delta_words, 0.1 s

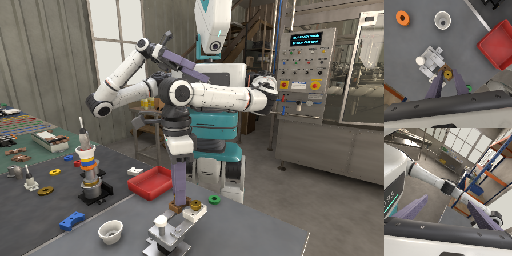R 23 14 729, 79 36 -49, -38 -34 -86, 128. L -37 307 446, 0 100 0, -25 0 97, 32. Base. Camera 405, 0 28 96, 100 1 0

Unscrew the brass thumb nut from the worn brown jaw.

R right 0 L cw 24 open 8 B500500500
